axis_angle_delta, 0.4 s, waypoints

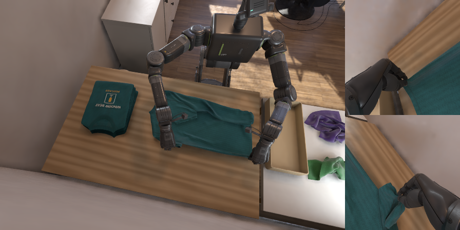R 685 -315 103, 0 0 -100, 96 27 0, 0, tips 15 40 124, 21 52 126, 3 48 126, -13 47 121, -28 48 110. L 703 136 64, 0 0 -100, -99 16 0, 0, tips 15 -41 125, 21 -53 127, 2 -50 127, -12 -47 122, -28 -49 110. Base. Camera 926 -271 1070, -40 -5 -92, -10 99 -1

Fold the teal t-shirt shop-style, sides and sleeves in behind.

right position: 0.4 -0.1 -0.6; gripper: 0.0; thumb: 0.4 3.5 -1.9; index: -0.3 -2.1 -1.0; middle: 0.2 -1.2 -0.6; ring: 0.0 0.0 0.0; little: 0.0 0.0 0.0
left position: 0.1 0.0 -0.3; thumb: 0.6 -4.0 -2.1; index: -0.2 2.3 -1.1; middle: 0.4 1.4 -0.8; ring: 0.0 0.0 0.0; little: 0.0 0.0 0.0
base: 0.0 0.0 0.0
